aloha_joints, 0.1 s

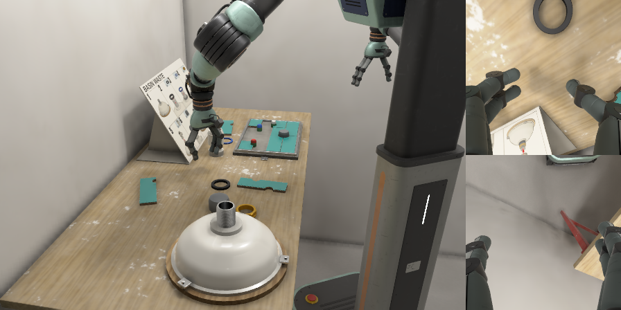R joints 6 0 109 0 -115 -90, 432 -237 203, 0 0 -100, 0 100 0, 126, tips 0 -75 146, 12 74 147, -12 74 147. L joints -32 53 100 49 -65 -58, 273 473 82, 0 0 -100, -39 92 0, 56, tips 0 37 145, 12 -36 146, -12 -36 146. Torso joints 881. Base. Camera -888 765 643, 86 -28 -43, -32 -95 -1
[-0.551, 0.922, 1.744, 0.851, -1.126, -1.015, 0.44, 0.000, 0.037, 0.145, 0.012, -0.036, 0.146, -0.012, -0.036, 0.146, 0.100, -0.001, 1.898, -0.001, -1.999, -1.571, 1.00, 0.000, -0.075, 0.146, 0.012, 0.074, 0.147, -0.012, 0.074, 0.147, 0.881, 0.000, 0.000, 0.000]

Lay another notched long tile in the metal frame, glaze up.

[-0.636, 1.079, 1.616, 1.054, -0.956, -1.312, 0.48, 0.000, 0.039, 0.145, 0.012, -0.038, 0.146, -0.012, -0.038, 0.146, 0.102, -0.001, 1.896, -0.002, -1.998, -1.571, 1.00, 0.000, -0.075, 0.146, 0.012, 0.074, 0.147, -0.012, 0.074, 0.147, 0.881, 0.000, 0.000, 0.000]
